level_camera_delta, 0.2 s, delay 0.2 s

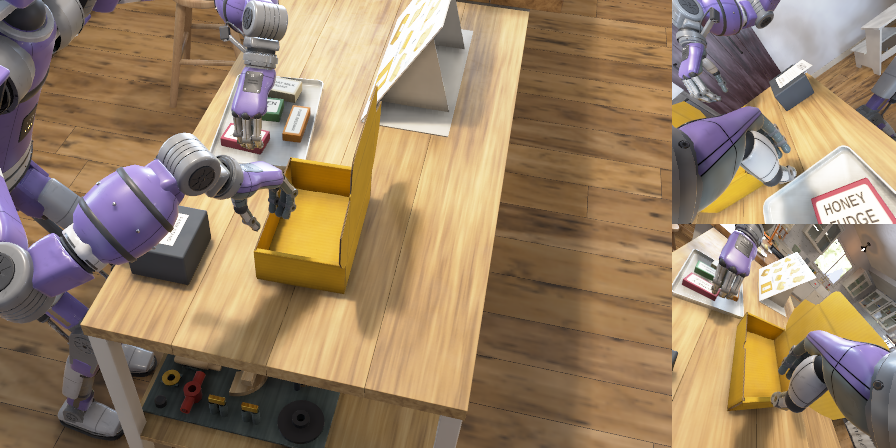R -108 927 900, 16 99 -3, 67 -9 74, 29, tips 15 25 124, 21 69 125, 4 69 125, -12 69 122. L -161 997 1186, 0 100 0, 21 0 98, 21, tips 15 -28 125, 21 -64 126, 3 -64 125, -12 -65 121. Base. Camera 1088, 1 72 69, 100 -1 0

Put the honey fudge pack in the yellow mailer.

R500500500500500500499t500500499i500500500m500500500r500499500 L500494500500500500501t500500500i500500500m500500500r500500500 B500500500
